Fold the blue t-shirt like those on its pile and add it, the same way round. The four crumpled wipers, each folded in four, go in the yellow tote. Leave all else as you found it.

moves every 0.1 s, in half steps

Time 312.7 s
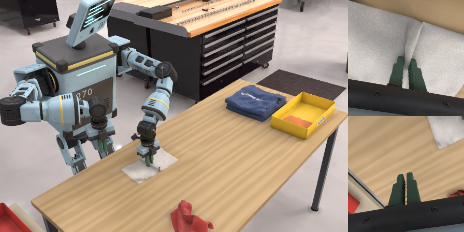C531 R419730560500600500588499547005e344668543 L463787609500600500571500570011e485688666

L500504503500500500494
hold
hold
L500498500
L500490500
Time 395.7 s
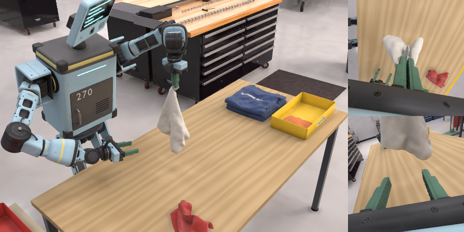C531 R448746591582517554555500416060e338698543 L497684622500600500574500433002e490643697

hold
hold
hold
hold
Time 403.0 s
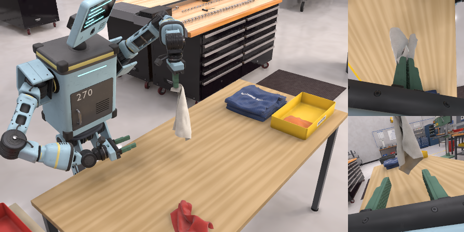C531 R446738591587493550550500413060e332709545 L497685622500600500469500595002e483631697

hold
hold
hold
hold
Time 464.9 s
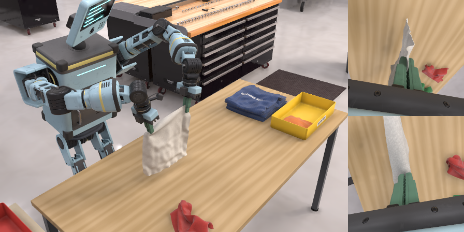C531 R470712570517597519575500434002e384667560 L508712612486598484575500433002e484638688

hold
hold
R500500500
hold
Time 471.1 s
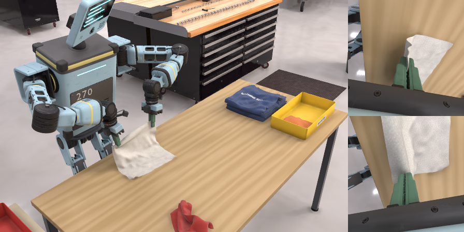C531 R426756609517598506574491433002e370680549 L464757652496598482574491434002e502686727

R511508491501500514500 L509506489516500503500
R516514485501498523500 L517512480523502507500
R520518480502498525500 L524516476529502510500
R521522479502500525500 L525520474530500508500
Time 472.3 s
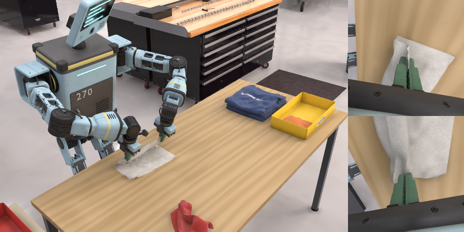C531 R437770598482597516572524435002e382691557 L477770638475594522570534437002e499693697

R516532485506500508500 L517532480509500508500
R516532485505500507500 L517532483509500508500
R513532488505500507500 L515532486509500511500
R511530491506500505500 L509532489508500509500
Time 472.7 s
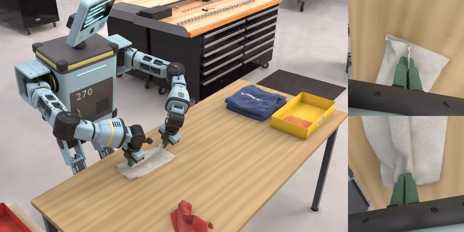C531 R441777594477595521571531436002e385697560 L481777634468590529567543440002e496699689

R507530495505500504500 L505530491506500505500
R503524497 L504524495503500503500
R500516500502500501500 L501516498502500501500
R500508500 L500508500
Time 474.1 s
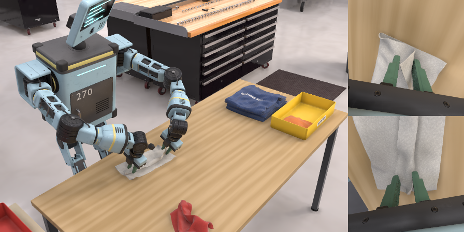C531 R441783594475594523570534437024e386701563 L482783633465588532566548441024e493703684

hold
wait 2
R501502498497500497500 L503502500494500495500
R501504496492500493500 L505506497489500488500
R502504491488500487500 L508508494482500481500
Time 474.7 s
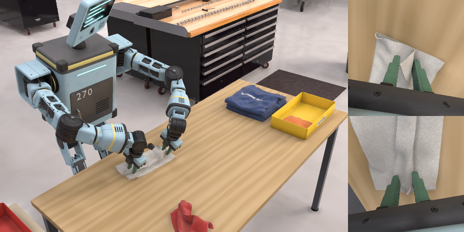C531 R442783593478596520571529436024e386701562 L482784632470591527568540439024e494702686

R503506487486500482500 L509508489479500476500
R506506484485500481500 L512506489476500473500
R507504483483500483500e492478488 L515506486476500473500e514480526
R510504477483500483500 L520506483477500477500e510482516
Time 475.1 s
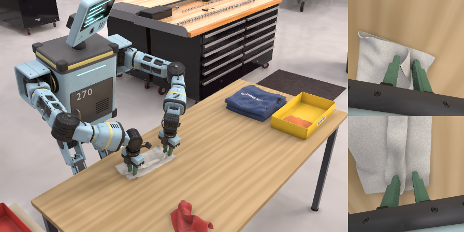C531 R443784589491599508574512434024e383698559 L485785630489599510574515434024e497699692

R512506468485500484500 L525504477480502480500e505490510
R513506464489500488500 L528502474485500484500
R516504464492500491500 L529502473489500488500
R516500464 L529502473494500492500
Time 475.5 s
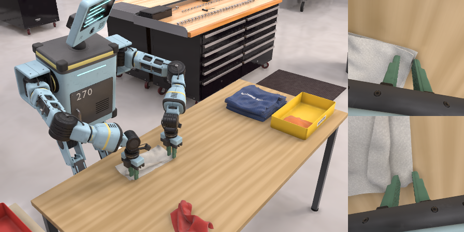C531 R446785582499600500574500433024e382696558 L491786624499600500574500433024e497698693

R516498464 L529500473
R515496465 L528496474
R512490468 L528488477
R509470478 L519466485
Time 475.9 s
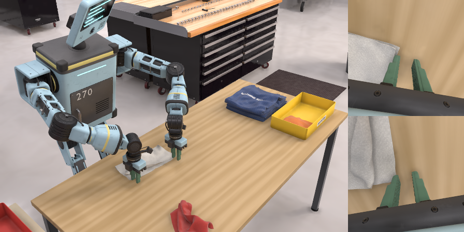C531 R449784574499600500574501433024e381696557 L497784619500600500574500433024e496698689

R505448491 L508446494
R503440497500496500500 L503440500500504500500
R498448499500492500500 L500448500500510500500
R497462497500486500500 L498460499500520500500
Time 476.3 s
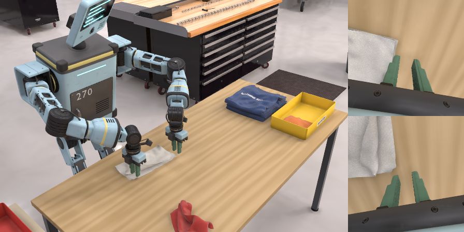C531 R449772574500600500577500436024e380690555 L498772618500600499570499429024e497692690

R493472496500480500500 L497472497500530500500
R487476494500478500500 L493476496500536500500
R484472494500476500500 L488476495501536498500
R480468493502476501500 L487474494501536498500
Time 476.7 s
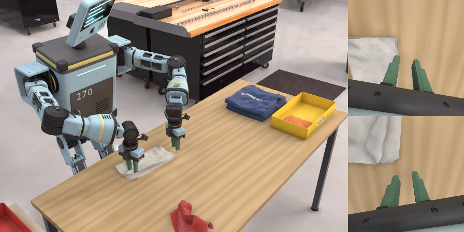C531 R446766573500600500587500450024e377686553 L496767618501600500550499413024e498689691

R475468489502476501500 L485474492500536500500
R472464486500476500500 L484470491500536500500e500478494
R468462488500476500500 L481468491500536500500
R467460487500476500500 L477468490502534501500
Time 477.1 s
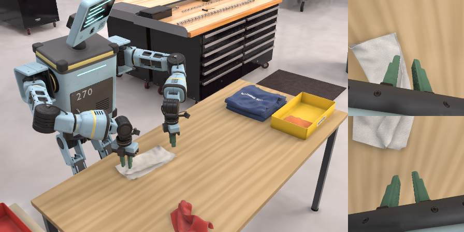C531 R439758570500600500594500467024e370681549 L492760616500600499525499403024e498685690

R462460485502478501500 L475468489502534501500
R461458484502478501500e456468483 L474466487500536500500
R456456483500476500500 L474464487500536500500
R456454483500476500500 L472462486501534498500
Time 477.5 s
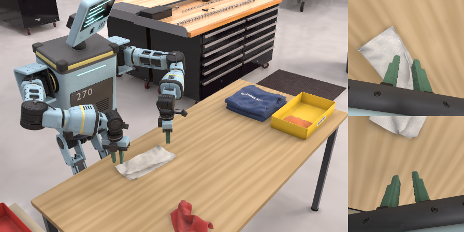C531 R431749567500600500599500484024e361675546 L486753613500600500499500400024e497682687

R455452482502476501500 L471462485501536498500
R452450479502476501500 L469460486500536500500
R452450479500476500500 L469460486500536500500
R451448480500478500500 L468458485500534500500
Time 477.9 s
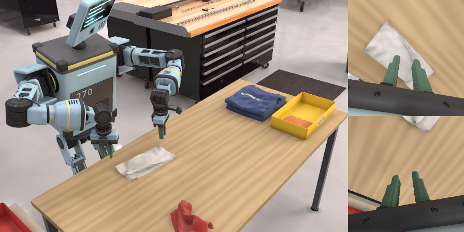C531 R420738563500600500600500502024e349670543 L480744610500600499472500404024e496678684

R451450480500478500500 L468460485500534500500
R459460483502482501500 L474468487500528500500
R471470488502486501500 L482476490500520500500
R486484495 L491488495500510500500
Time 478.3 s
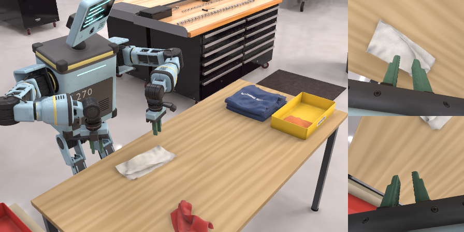C531 R412730560500600500599500514024e338667542 L475738608500600499455500411024e494674681

R496494499499498502500
hold
hold
R505508518500496500476 L503500505502496501500
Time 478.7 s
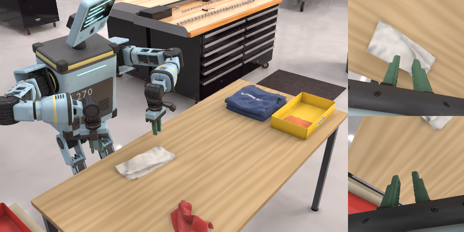C531 R412730560499600500599501514024e338667542 L475737608500600499455500411024e494674681

R512518540500490500500e524498503 L509500511502490501500
R521530564500484500500e541500504 L514500518500484500500
R525536578500480500500e556506506 L517500523500480500500
R527546585501478498500e564514509 L519502524500478500500
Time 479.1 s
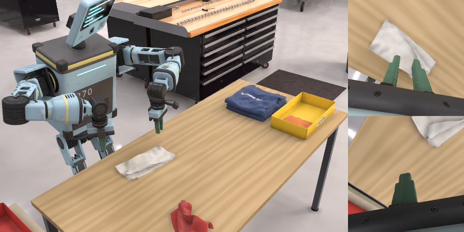C531 R417737574499600500596501527000e346668543 L478738612500600500466500406024e495674684

R528546583501478498500 L519500524500476500500
R525546578501480498500 L517498523500478500500
R523548574500480500500 L514500523502478501500
R523548568500482500500 L516500522502480501500
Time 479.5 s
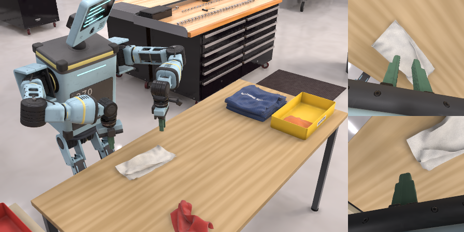C531 R423747591500600500591500541000e361672546 L481737617500600500482500402024e498674690

R524548561501484498500 L517500520500482500500
R521548555501484498500 L514500520500482500500
R519550554500484500500 L513500519500482500500
R519552554500484500500e554526529 L513500519500482500500e504492520
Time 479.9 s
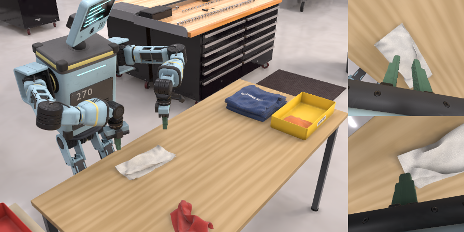C531 R428758603500600500586500552000e373679551 L484738621500600500496500400024e499674694

R519550551501486498500 L513500519500482500500
R515540540501488498500 L510498516500486500500
R512532529500490500500 L506500511500490500500
R507516514 L505500504
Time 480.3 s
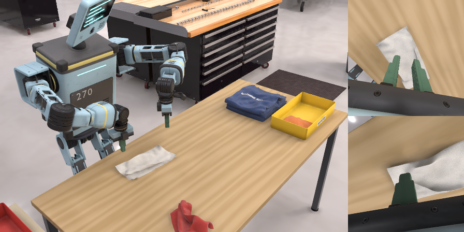C531 R431766611500600500581500559000e382684557 L486737624500600500505500400024e500673698

hold
R500500500 L500500500
hold
R502502501
R511508502500502500500
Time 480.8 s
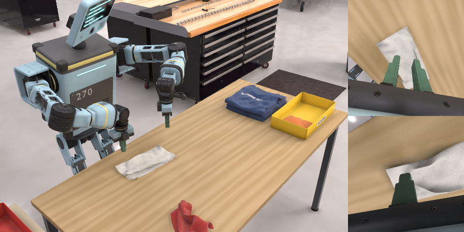C531 R431767611500600500581500559000e383685557 L486737624500600500505500400024e500673698

R523518504500506500500
R537530506500508500500
R549538508500510500500
R552544508500514500500
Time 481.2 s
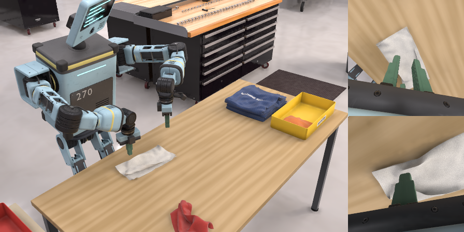C531 R440773612499600500585500553000e388689561 L486737624500600500505500400024e500673698

R547546504500516497500
R534542498500514497500
R521536492500512500500
R515532489500512500500
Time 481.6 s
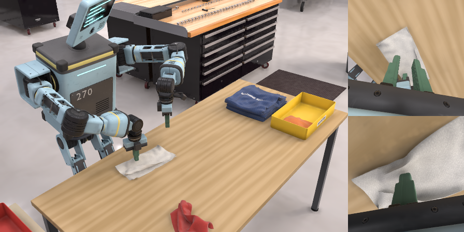C531 R447782611500600500590500544000e392696566 L486737624500600500505500400024e500673698

R512528489498512499500
R507518483500508500500
R501508474500504500500
R497502468
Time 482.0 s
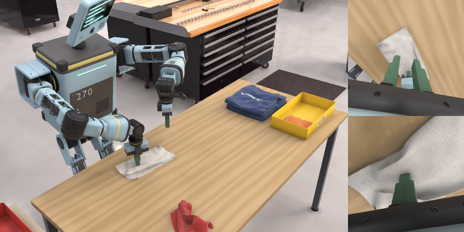C531 R448785607500600500592500539000e391699566 L486737624500600500505500400024e500673698

R489502467
R487502467
R488502468
R491500468
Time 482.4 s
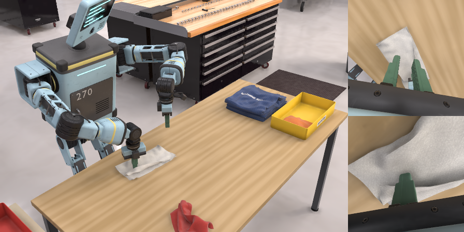C531 R445786600500600500592500539000e387698562 L486737624500600500505500400024e500673698

R494500468
R498500466
R502500464
R505500464
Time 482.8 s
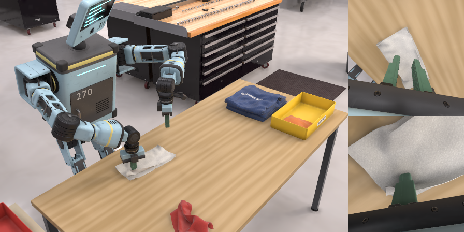C531 R445786592500600500592500539000e384697560 L486737624500600500505500400024e500673698

R508500467
R508500467
R508500467
R508500467
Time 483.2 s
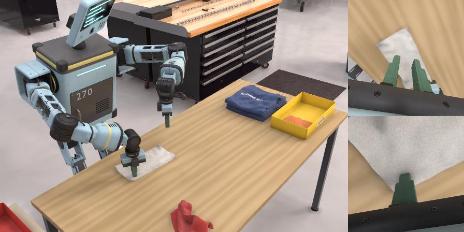C531 R446786585500600500592500539000e382697558 L486737624500600500505500400024e500673698

R508500467
R508500467
R508498467
R504486469501504498500
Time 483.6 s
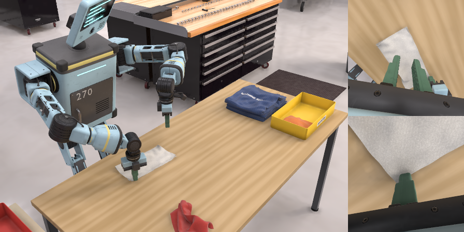C531 R448785578500600500592500539000e381698558 L486737624500600500505500400024e500673698

R500470470501508498500
R497450476500510500500
R495438485499510502500e488456484
R489428485499510502500
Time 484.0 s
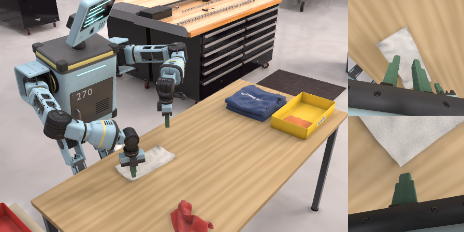C531 R447774573500600500595500532000e378691554 L486737624500600500505500400024e500673698

R479426484500510500500
R463420478500512500500
R447422475500512500500
R437422474500512500500
